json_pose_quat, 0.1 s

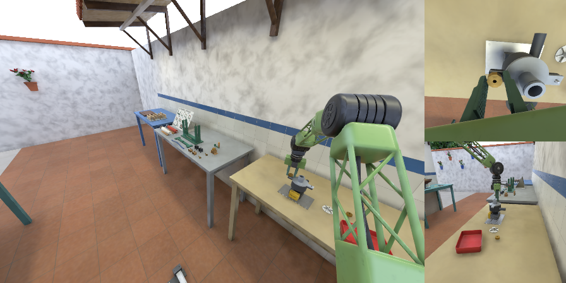R 923 242 129, 0 0 -100, 6 -100 0, 31. Base. Camera 16 247 740, 74 51 -43, 57 -82 0
{"arm": {"position": [0.923, 0.242, 0.129], "rotation": [0.001, 1.000, 0.030, -0.001], "gripper": 0.031}, "base": [0.000, 0.000, 0.000]}

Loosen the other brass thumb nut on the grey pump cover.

{"arm": {"rotation": [0.001, 1.000, 0.025, -0.001], "gripper": 0.040}}
